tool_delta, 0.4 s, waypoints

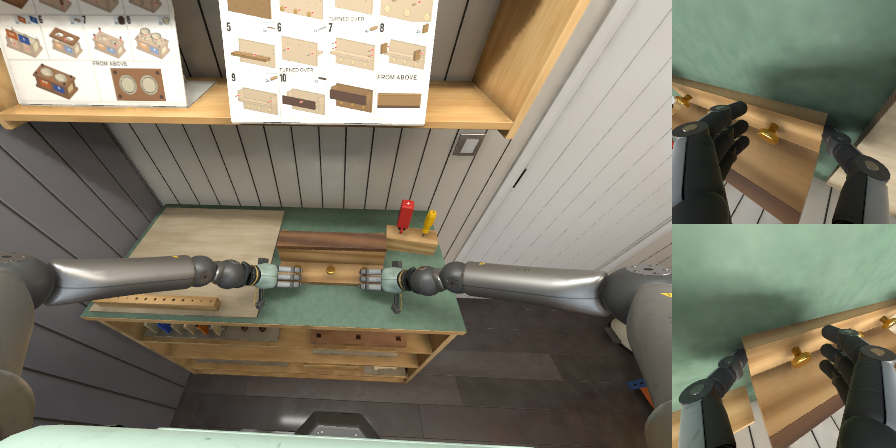R 135 745 433, -44 77 46, -90 -40 -18, 84, tips 0 -51 145, 23 51 147, 0 50 147, -23 50 147. L -171 744 444, 48 77 42, -87 40 27, 85, tips 0 53 145, 23 -49 147, 0 -49 147, -23 -49 147. Base. Head 2 47. Camera 1643, 0 73 68, 100 0 0

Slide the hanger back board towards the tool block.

R441500535494500499485t500528498m500500500r500500500 L440501535505500501485t500473498i500500500m500500500r500500500 B500500500 E499500
